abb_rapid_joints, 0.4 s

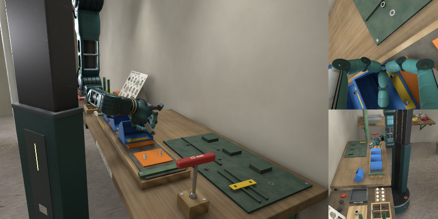R joints 118 -11 103 77 -105 88, 161 -250 930, 59 -14 -80, -78 18 -60, 10, tips 0 -13 137, 12 7 136, -11 7 136. Torso joints 805. Base. Camera -544 -682 1242, 85 45 -26, 48 -88 4
MoveAbsJ [118.1,-10.9,102.8,77.2,-105.0,88.1], vmax, fine, tool0;
g_MoveTo 10.0;
Set_thumb [0.0,-13.0,136.7];
Set_index [11.9,6.9,135.8];
Set_middle [-11.4,6.6,135.8];
Set_torso [805.2];
Set_base [0.0,0.0,0.0];

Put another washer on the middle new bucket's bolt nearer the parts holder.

MoveAbsJ [122.7,-10.1,98.7,75.4,-111.7,83.4], vmax, fine, tool0;
g_MoveTo 6.6;
Set_thumb [0.0,-11.0,134.7];
Set_index [10.8,6.6,135.0];
Set_middle [-10.4,6.4,135.0];
